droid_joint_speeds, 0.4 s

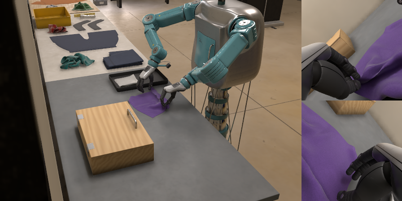R joints 76 32 -107 111 25 -63 85, 447 -76 886, 1 0 -100, 96 28 1, 34, tips 15 22 124, 21 72 125, 4 72 125. L joints 76 33 -125 124 -6 -89 119, 411 126 888, 34 0 -94, -94 0 -34, 0, tips 15 -43 122, 21 -55 124, 4 -54 124. Torso joints 372. Base. Camera 1010 1498 1736, -31 -82 -48, -94 35 0

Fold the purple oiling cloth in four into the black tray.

[-0.11, -0.05, 0.00, -0.09, -0.11, -0.03, 0.09, 0.64, 0.000, 0.000, 0.000, 0.000, 0.000, 0.000, 0.000, 0.000, 0.000, 0.00, 0.00, 0.00, 0.00, 0.00, 0.00, 0.00, 1.00, 0.000, 0.000, 0.000, 0.000, 0.000, 0.000, 0.000, 0.000, 0.000, 0.000, 0.000, 0.000, 0.000]
